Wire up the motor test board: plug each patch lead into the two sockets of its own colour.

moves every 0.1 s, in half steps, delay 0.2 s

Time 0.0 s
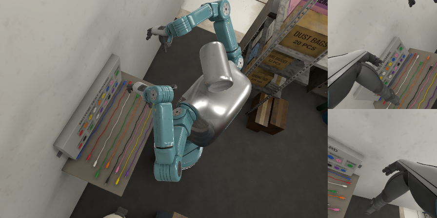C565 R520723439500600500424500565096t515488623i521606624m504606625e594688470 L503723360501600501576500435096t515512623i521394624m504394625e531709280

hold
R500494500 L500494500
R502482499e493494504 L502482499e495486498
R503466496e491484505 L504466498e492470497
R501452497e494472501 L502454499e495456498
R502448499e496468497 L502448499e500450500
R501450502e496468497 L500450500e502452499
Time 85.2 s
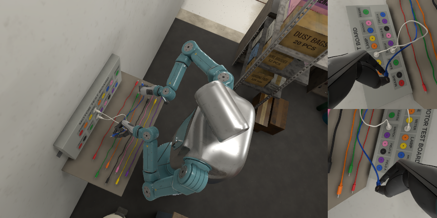C565 R507803419470561573407500463000t515536625i516557626m506544563e576743452 L478787341426561473535501406000t515464624i516443626m507455563e525790269

R453504500500462500500m500500502e507472510 L506498598500536500500t500494498i501508497
R444512505500462500500t501508498i501492498e504478507 L493508603500536500500t501492498i502509497
R441518508500462500500t501509497i502491497e500484504 L487512604500534500500t501490497i502510497
R443524512500462500500t501510497i502489497m500500499 L484514603500534500500t501488496i502511496
R444528514498462501500t501511496i502488496 L484514603502534499500t501487496i501512496
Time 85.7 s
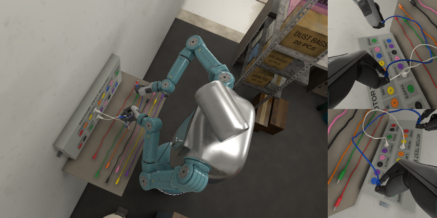C565 R494805419447561559425500433000t515536624i516558626m506545565e578738455 L480786368421561497504500400001t515465624i516443626m507455563e519786282

R450536517497462499500t501513496i501487496m500500498 L480516603502534499500i501513495
R456542519499462498500i501487495 L473516600500534500500
R460540519500464500500 L463516585500534500500
R465536516500468500500 L457516565502530499500i502512496
R475528513500478500500 L461512541502522499500
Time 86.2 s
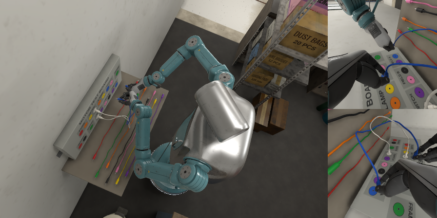C565 R482813422432561540449500414000t515536624i516557626m506545563e577742453 L475790393423561518476499403001t515465624i516443626m507455563e511777294

R484518508500486500500 L468508521502514499500
R493508504t501511497i502490497 L481504508t502489496i502511496
Rt501507498i501493498 L492502502t501493498i501507498
Ri501494499m500500501 Lt501494498i501506498m500500501
Ri501494498m500500502 Lm500500502
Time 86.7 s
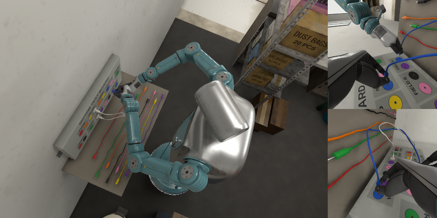C565 R477818424427561530463500407000t515536625i516558626m506545563e578749451 L468792401427562529463500407001t515465624i516443626m507455563e506771296

Ri501493498
Rm500500502 Lm500501502
R494500501499498498500 L495504503499500498500
R487498505498496496500 L488506506498498496500
R483498507498496496500 L484504508497498495500
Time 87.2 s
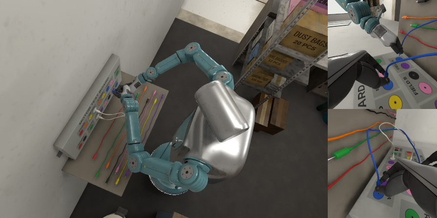C565 R476818424427562529463500407001t515536624i516558626m507545565e577749451 L467792401427562529463500407001t515465624i516442626m507456565e506771297

R483500507498496496500 L483502507497498495500
R487500505 L485502506
R488500504 L488502504
R490500503 L491500505
R492500502 L493498504
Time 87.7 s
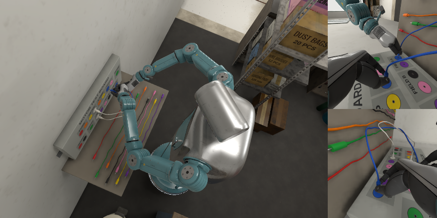C565 R472818426427563527465500406001t515536624i516559626m507545566e574749449 L463793403429565527464500407001t515465624i516442626m507456566e505768300

hold
R498500501
hold
hold
hold
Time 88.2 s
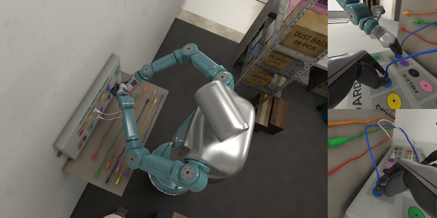C565 R471818426428564527465500406000t516536624i516559626m507545566e573750449 L462793404429565527464500407001t515465624i516442626m507456566e505768300

R496500502t500510497i502489497 L496500502t502490497i502510497
R493500504t500511496i502488496m500500499 L492500502t502489497i502511497m500499499
R493500504t500512496i502487496m500500498 Lt502488497m500499498
R494500505t500515495i502485495 L494502501t501487496i501512496
R492500506t501517494i503483494m500500498 L492502502t502486495i502515494m500500498
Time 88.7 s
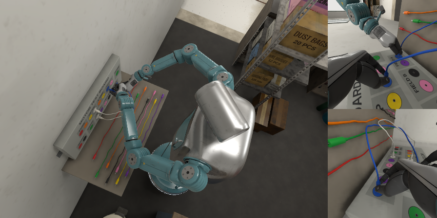C565 R471818426428564526466500406000t516536624i516558626m507545565e573750448 L462793404429565527464500407000t515465624i516443626m507456565e504767301

R490500507t501519493i504481492 L490502503t502484494i503517493
R488498506t501520492i504479491 L489502501t502481493i503519492
R488498506t501522491i502477490 L489500501t502479492i503520492
R487498505 L488500502t502477491i504522491
R488500502t503521491 L488500502
